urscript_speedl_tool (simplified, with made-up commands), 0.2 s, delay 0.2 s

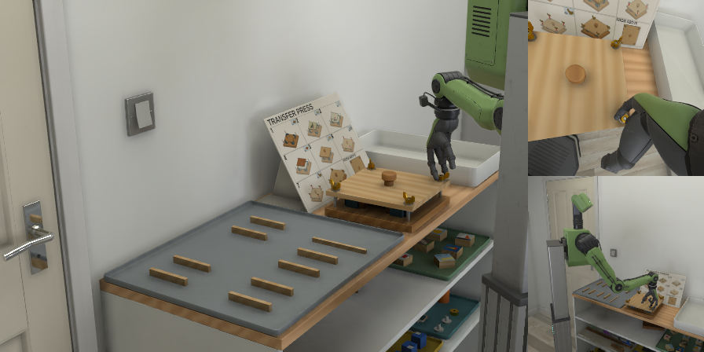R 461 650 1991, 17 81 -56, -24 59 77, 43, tips 15 8 124, 22 92 126, 6 40 64, -13 93 122. Base. Camera 766, -1 31 95, 100 2 0

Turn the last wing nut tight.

speedl(in_tool([0.013, 0.005, -0.004, -0.01, 0.24, 0.33]), a=5)
rq_move(124)
set_thumb([0.000, 0.000, 0.000])
set_index([0.002, 0.009, 0.002])
set_middle([0.000, 0.000, 0.000])
set_ring([0.000, 0.000, 0.000])
set_base([0.000, 0.000, 0.00])
